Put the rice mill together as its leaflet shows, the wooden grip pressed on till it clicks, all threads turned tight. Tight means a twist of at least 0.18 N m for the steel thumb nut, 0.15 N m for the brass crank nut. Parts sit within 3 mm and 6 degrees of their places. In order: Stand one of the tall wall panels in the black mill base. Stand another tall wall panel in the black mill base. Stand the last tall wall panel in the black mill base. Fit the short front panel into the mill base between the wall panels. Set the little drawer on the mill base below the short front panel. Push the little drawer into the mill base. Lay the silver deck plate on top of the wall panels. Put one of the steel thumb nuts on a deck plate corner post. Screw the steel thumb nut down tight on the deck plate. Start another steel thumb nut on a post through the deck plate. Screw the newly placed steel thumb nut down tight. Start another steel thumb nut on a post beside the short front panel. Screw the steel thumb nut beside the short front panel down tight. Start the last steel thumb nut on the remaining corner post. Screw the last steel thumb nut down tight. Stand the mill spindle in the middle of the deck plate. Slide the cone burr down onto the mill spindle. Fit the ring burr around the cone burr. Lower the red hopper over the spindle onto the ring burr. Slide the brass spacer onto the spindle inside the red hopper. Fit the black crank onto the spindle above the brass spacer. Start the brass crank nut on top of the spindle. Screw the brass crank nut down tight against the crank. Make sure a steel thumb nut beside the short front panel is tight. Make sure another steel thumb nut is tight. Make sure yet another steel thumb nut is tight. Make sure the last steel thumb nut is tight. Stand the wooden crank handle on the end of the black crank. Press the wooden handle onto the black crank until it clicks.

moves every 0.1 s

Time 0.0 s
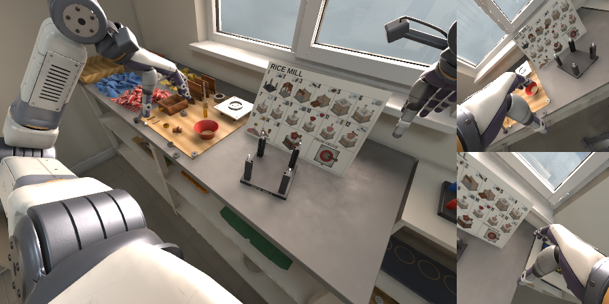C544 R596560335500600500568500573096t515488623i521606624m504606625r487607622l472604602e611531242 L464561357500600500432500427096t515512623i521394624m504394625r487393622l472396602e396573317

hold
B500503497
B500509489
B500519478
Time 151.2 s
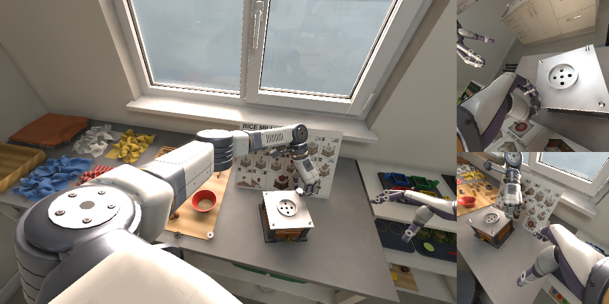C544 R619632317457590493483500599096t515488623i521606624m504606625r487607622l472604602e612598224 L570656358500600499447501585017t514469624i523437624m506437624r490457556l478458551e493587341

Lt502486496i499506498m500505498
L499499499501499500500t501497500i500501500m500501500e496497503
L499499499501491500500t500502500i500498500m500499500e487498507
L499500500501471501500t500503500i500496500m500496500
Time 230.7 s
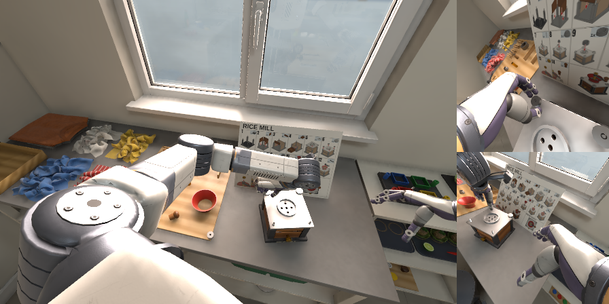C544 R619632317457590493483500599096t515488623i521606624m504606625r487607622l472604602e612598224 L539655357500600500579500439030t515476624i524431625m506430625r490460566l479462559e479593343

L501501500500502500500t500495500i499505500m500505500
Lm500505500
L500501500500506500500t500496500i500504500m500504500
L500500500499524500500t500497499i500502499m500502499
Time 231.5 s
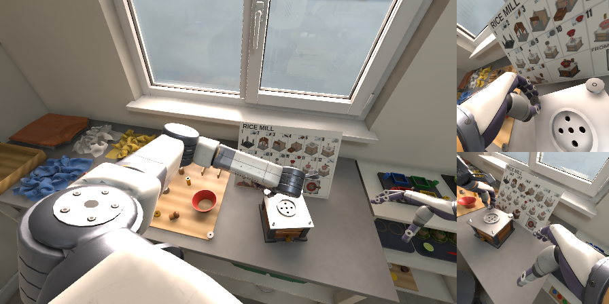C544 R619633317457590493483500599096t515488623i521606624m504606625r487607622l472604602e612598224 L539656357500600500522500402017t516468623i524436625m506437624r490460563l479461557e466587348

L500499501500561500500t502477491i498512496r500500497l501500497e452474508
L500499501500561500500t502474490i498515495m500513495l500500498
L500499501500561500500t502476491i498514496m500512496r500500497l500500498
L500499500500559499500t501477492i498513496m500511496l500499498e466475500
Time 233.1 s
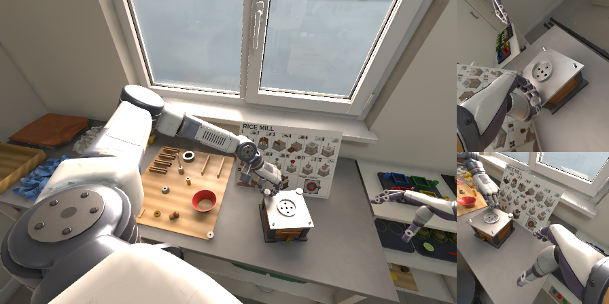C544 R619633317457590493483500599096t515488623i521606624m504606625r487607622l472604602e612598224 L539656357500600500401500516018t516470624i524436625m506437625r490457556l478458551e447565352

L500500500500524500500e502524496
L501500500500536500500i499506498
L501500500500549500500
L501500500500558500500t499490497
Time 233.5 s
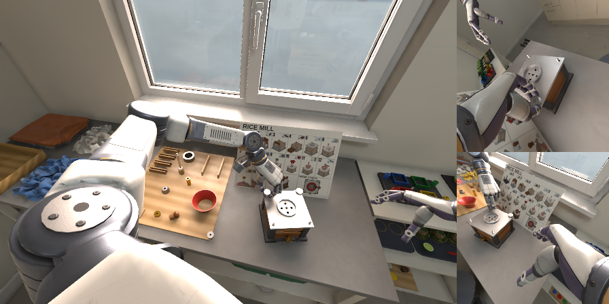C544 R619633317457590493483500599096t515488623i521606624m504606625r487607622l472604602e612598224 L539656357500600500420500560018t516470624i523437625m506437625r490457556l478458551e452574351

L501500500500561500500t500487496i499507498m500505498
L501499499500562500500t500484495i499509497m500507497e559505499
L501499499500561500500
L501499499500562501500t500483495
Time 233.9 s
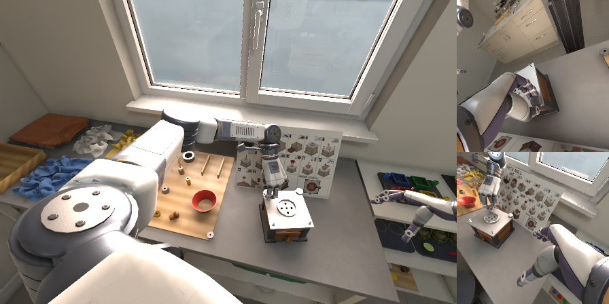C544 R619633317457590493483500599096t515488623i521606624m504606625r487607622l472604602e611598224 L539656357501600500487500599017t516470624i524437625m506438625r490457556l478458551e472578350

L501499499501562501500e554495491
L500499499501562501500e547489491
L500499499501559501500
L500499500501540501500
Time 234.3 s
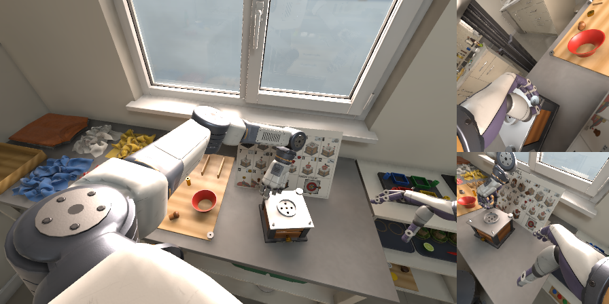C544 R619633317457590493483500599096t515488623i521606624m504606625r487607622l472604602e611598224 L539656357501600499554500584017t516470624i524437625m506438624r490457556l478458551e490575347

L500499500501519501500t499484495i498507498m500505498
L500499500
Lt499486496
hold
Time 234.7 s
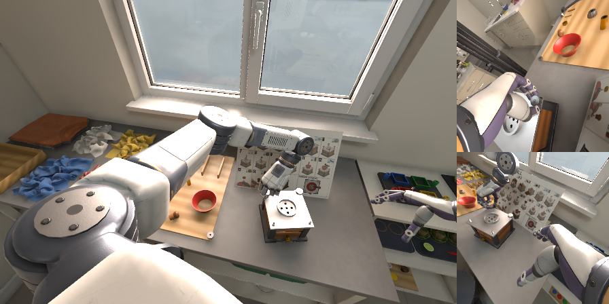C544 R619633317457590493483500599096t515488623i521606624m504606625r487607622l472604602e612598224 L539656357500600499574501568017t516470624i523437625m506438625r490457556l478458551e492575346

Lt499493498i500504499m500502499
L500499500501499500500t500499500i501500500m500501500
L499499501501488500500t500502500i500498500m500498500
L499499501501468500500t500504500i499496500m500496500e485501505
L499500501501452500500i499496500m500496500
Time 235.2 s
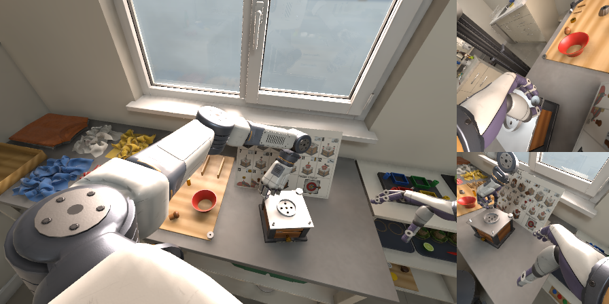C544 R619633317457590493483500599096t515488623i521606624m504606625r487607622l472604602e611598224 L539656357500600500562500579022t516473624i524434625m506436625r490457556l478458551e490576347

L498500501501445500500m500497500
L498501501500445500500t500502500m500497500r500501502l501502502e455503509
L498500501500444500500i500499500r500503504l500501502
L499500500500444500500t499501500m501498500r500502506l500502506e447496507
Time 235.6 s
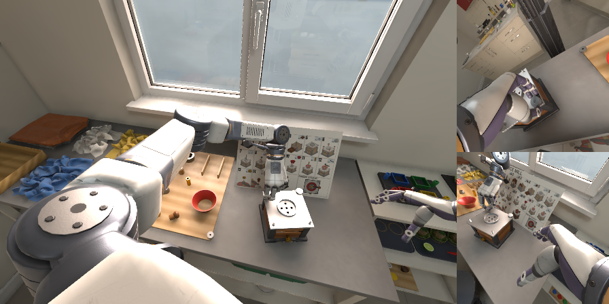C544 R619633317457590493483500599096t515488623i521606624m504606625r487607622l472604602e612598224 L539656357499600500494500600028t516475624i523431625m506432625r490459558l478459553e475577350

L499500499501444500500r500501503
L500500499501444499500r500500502l500500503
L499500499501443499500r500500502l501500502e447490499
L499500500500447499500
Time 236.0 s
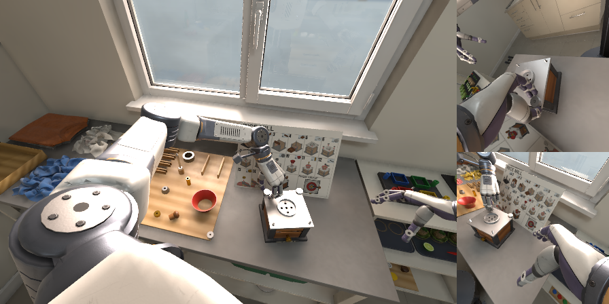C544 R619632317457590493483500599096t515488623i521606624m504606625r487607622l472604602e612598224 L539656357499600500429499570029t515475624i523431625m507431625r490460562l478460557e455574352

L500499500500453499500r500500502e469483499
L501500499500459499500r500500502l500500501e482479501
L501500499501465500500r500500502
L500500499500470500500
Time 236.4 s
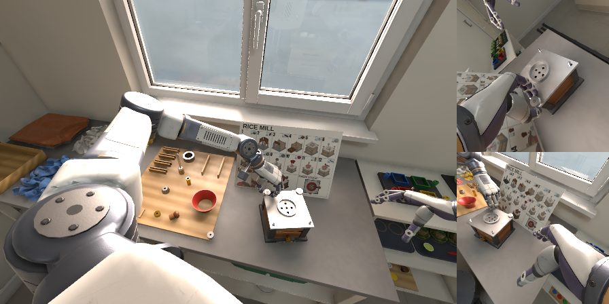C544 R619632317457590493483500599096t515488623i521606624m504606625r487607622l472604602e612598224 L539656357499600500403499526029t515475624i523431625m507431625r490460565l479461559e447567352

L500500499500474500500e497488501
L500500499499475499500e492502498
L500500499500475500500e486518494
L500500499500469500500e482531490
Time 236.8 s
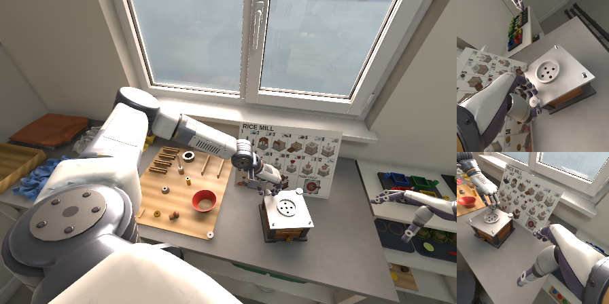C544 R619633317457590493483500599096t515488623i521606624m504606625r487607622l472604602e611598224 L539656356500600499401500488029t515475624i523431625m507431625r490460566l479461559e444566351

L501500501501463500500e485540487
L501499502501464499500e491536488
L501499502501477499500
hold
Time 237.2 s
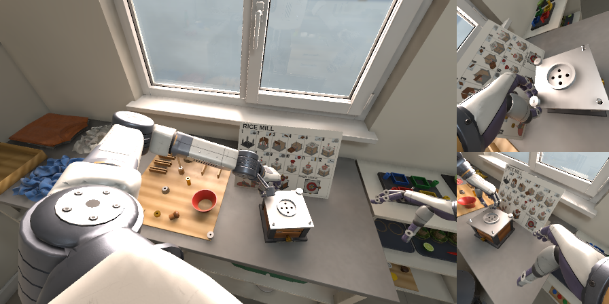C544 R619632317457590493483500599096t515488623i521606624m504606625r487607622l472604602e612598224 L539656356500600500414500449029t515475624i523431625m507431625r490460566l479461559e440579347

hold
hold
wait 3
L499500500
hold
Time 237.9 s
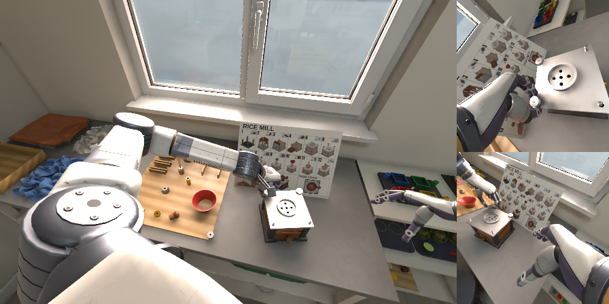C544 R619633317457590493483500599096t515488623i521606624m504606625r487607622l472604602e611598224 L539656356500600500415500448029t515475624i523431625m507431625r490460566l479461559e440579347

hold
hold
L500500500500501500500t500496500i500505500m500504500
L500500500500502500500
L500500500500502500500t500496500i500505500m500504500
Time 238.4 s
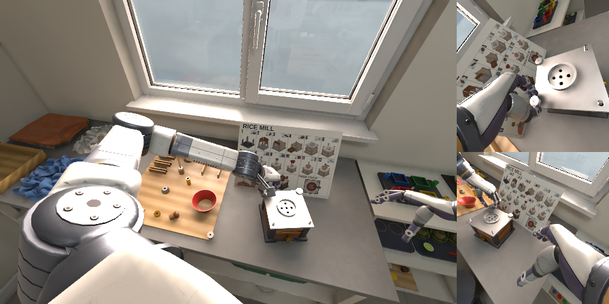C544 R619633317457590493483500599096t515488623i521606624m504606625r487607622l472604602e611598224 L539656356500600500414500449023t515473624i523435625m507434625r490460566l479461559e439579347

L500500500500502500500t500496500i500504500m500504500
L500501500500502500500t500499500i500501500m500501500
L500501500500504500500t501485495i499508497m499507497r500500499l500500499
L499501499500514501500t503469487i498515494m499514493r500500497l500500497
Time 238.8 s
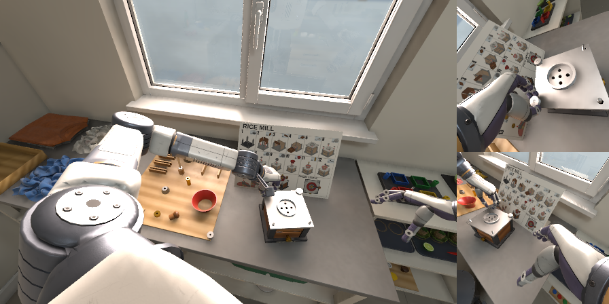C544 R619633317457590493483500599096t515488623i521606624m504606625r487607622l472604602e611598224 L539656357500600500413500451020t515471624i523437626m507435625r490460566l479461559e439578347

L499500499499525501500t505462481i497519492m499518491l501500497e502482506
L499500500499532500500t504464482i497519492r500500497
L499500500500532500500t504464482i497520492m499519491r500500497l501499498
L500500500500531500500t504465483l500500498
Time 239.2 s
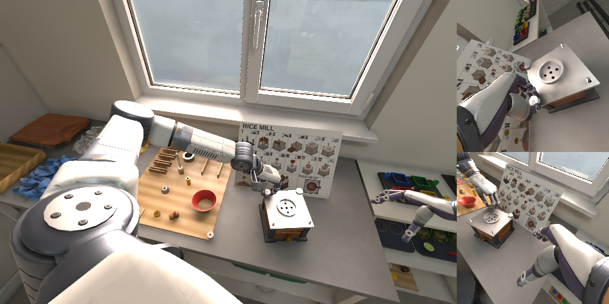C544 R619632317457590493483500599096t515488623i521606624m504606625r487607622l472604602e611598224 L538656356500600500401500485015t516467623i523438625m505436624r491460562l479460556e441571349

L500500501500530500500t503468485i498518493m500517493r500500497l500500498
L500500501500529500500t502471487i498517494m501515494l500500498
L500500501500533500500t501473489i498514495m501513495r500499497l500499498e505521496
L500500500500541500500t500477491i498513496m500512495l500499498e512530495
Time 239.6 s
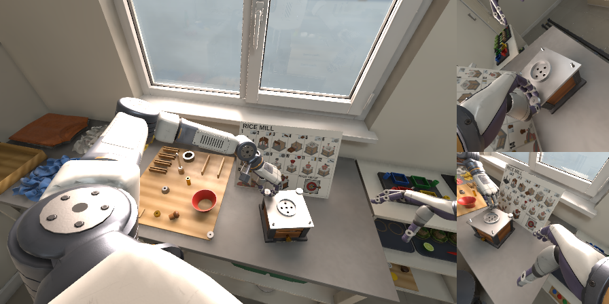C544 R619632317457590493483500599096t515488623i521606624m504606625r487607622l472604602e612598224 L538656357499600501403499525015t517468623i524438625m506436624r491460558l479460553e444572350

L500500500499548499500t499479492i498511496m500511496r499499498
L500500500499553499500t499481493m500510496r499499499l500499499
L501500500500556500500t499483494i499509497m500509497l500499499
L501500500500558500500r500499499
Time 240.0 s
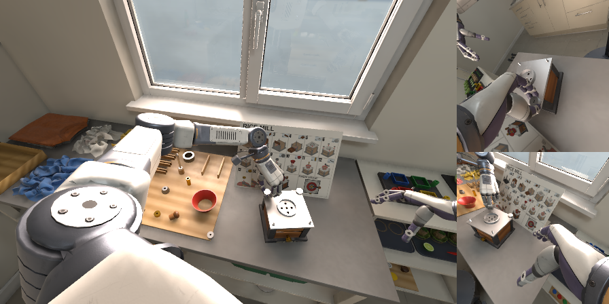C544 R619632317457590493483500599096t515488623i521606624m504606625r487607622l472604602e612598224 L538656357500600500431500573016t515469624i523439625m506436625r490458557l478459552e456581349

L501499500500555500500r500499499e554501500
L501499500500536500500t500479493i498510497m500509496r500499499
Lt499477492m500509496
Li498511496
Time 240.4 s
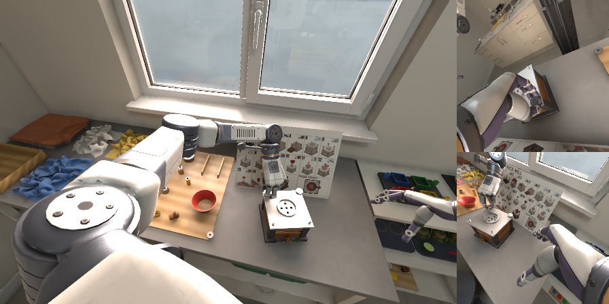C544 R618633317457590493483500599096t515488623i521606624m504606625r487607622l472604602e611598224 L538656357501600499484501599016t518469624i524438625m506438624r490458556l478458551e469581349

Lt496477491
L500500499t496478492
L500500499501508501500
L500500499500520501500
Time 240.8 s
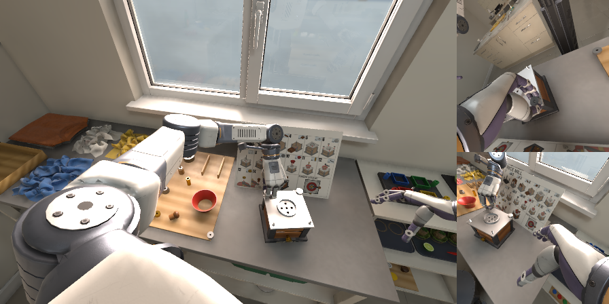C544 R619632317457590493483500599096t515488623i521606624m504606625r487607622l472604602e612598224 L538656357500600500487500599016t518469624i524438625m506438624r490457556l478458551e471581349

L500500500500523500500t495479492
L500500500500515500500
L500500499
hold
